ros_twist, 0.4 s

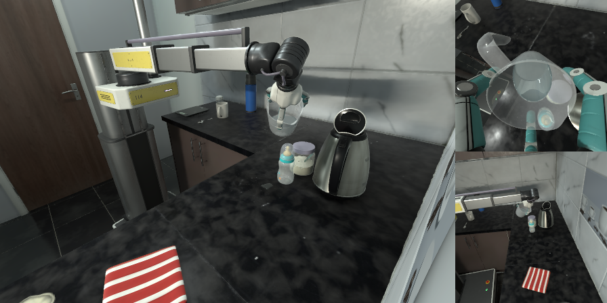R 771 139 244, -33 62 -71, 89 -6 -46, 109, tips 0 -62 147, 54 31 147, -55 31 147. Camera 1092 -535 462, -59 67 -45, 77 64 -6

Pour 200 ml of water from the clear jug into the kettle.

twist: {linear: {x: 0.149, y: 0.096, z: 0.034}, angular: {x: 0.05, y: 0.34, z: -0.58}}
gripper: {position: 0.094}
thumb: {thumb_x: 0.000, thumb_y: 0.000, thumb_z: 0.000}
index: {index_x: 0.000, index_y: 0.000, index_z: 0.000}
middle: {middle_x: 0.000, middle_y: 0.000, middle_z: 0.000}
